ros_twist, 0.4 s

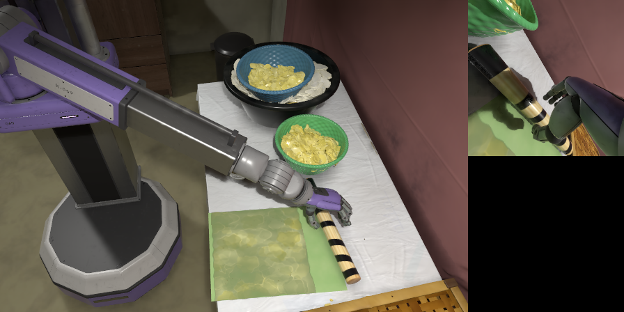R 447 756 42, 32 19 -93, -9 98 17, 54, tips 15 13 122, 21 82 123, 4 83 123, -13 82 120, -28 84 106. Camera 923 440 920, -64 9 -76, 15 99 -2

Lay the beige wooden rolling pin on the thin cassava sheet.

twist: {linear: {x: 0.008, y: 0.004, z: -0.034}, angular: {x: 0.00, y: 0.00, z: 0.00}}
gripper: {position: 0.055}
thumb: {thumb_x: 0.000, thumb_y: 0.000, thumb_z: 0.000}
index: {index_x: 0.000, index_y: 0.000, index_z: 0.000}
middle: {middle_x: 0.000, middle_y: 0.000, middle_z: 0.000}
ring: {ring_x: 0.000, ring_y: 0.000, ring_z: 0.000}
little: {little_x: 0.000, little_y: 0.000, little_z: 0.000}
